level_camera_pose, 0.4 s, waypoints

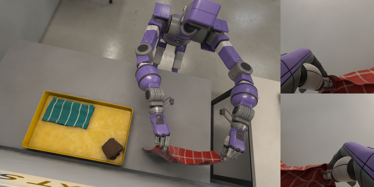R 182 728 47, 7 67 -74, 7 -75 -66, 0, tips 16 54 122, 16 68 125, 6 46 64, -10 43 56. L 447 728 1, -32 66 -68, 29 75 60, 0, tips 18 -50 123, 15 -62 124, 7 -45 63, -10 -43 56. Base. Camera 1882, 11 93 36, 99 -12 0
R545682262507567426507425434000t500500500i500500500m500500500r500500500 L612682250468566432529575560000t500500500i500500500m500500500r500500500 B500500500

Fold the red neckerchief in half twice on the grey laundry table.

R545682261506566425507425435000t502516491i503479493m500499499r500499501 L612682249469566431528576559001t500480490i503519493 B500499500
